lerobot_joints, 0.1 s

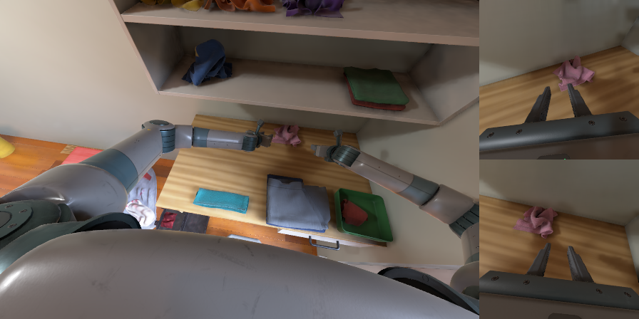R joints 44 51 -73 102 18 -50 65, 687 -309 957, 69 6 -72, 9 -100 0, 42. L joints 58 18 -96 84 4 -46 88, 734 -39 946, 73 -34 -60, -33 -94 13, 42. Torso joints 932. Base. Head 10 58. Camera 125 10 1642, 52 9 -85, 17 -98 0
{"right_j1.pos": 43.6, "right_j2.pos": 51.5, "right_j3.pos": -73.1, "right_j4.pos": 102.5, "right_j5.pos": 17.6, "right_j6.pos": -50.0, "right_j7.pos": 64.9, "right_grip.pos": 33, "left_j1.pos": 57.5, "left_j2.pos": 18.3, "left_j3.pos": -95.7, "left_j4.pos": 84.3, "left_j5.pos": 3.9, "left_j6.pos": -45.7, "left_j7.pos": 87.9, "left_grip.pos": 33, "t1.pos": 931.7, "forward.pos": 0.0, "left.pos": 0.0, "turn_left.pos": 0.0, "pan.pos": 10.0, "tilt.pos": 58.0}

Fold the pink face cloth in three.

{"right_j1.pos": 43.6, "right_j2.pos": 51.5, "right_j3.pos": -73.1, "right_j4.pos": 102.5, "right_j5.pos": 17.6, "right_j6.pos": -50.0, "right_j7.pos": 64.9, "right_grip.pos": 33, "left_j1.pos": 59.5, "left_j2.pos": 16.5, "left_j3.pos": -98.3, "left_j4.pos": 82.7, "left_j5.pos": 10.4, "left_j6.pos": -51.3, "left_j7.pos": 83.7, "left_grip.pos": 33, "t1.pos": 931.5, "forward.pos": 0.1, "left.pos": 0.0, "turn_left.pos": 0.0, "pan.pos": 10.0, "tilt.pos": 58.0}
